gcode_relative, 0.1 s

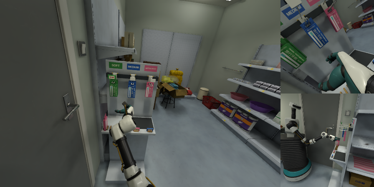R 722 -324 192, 93 21 -30, 22 -98 0, 76, tips 15 1 124, 24 92 125, 7 92 125, -10 40 66, -21 39 60. Base. Head -35 16. Camera 159 -56 602, 73 -54 -41, -56 -82 10

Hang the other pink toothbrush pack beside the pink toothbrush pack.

G91 G1 X2.9 Y5.5 Z-10.3 A0.0 B0.1 C4.1 S75.8
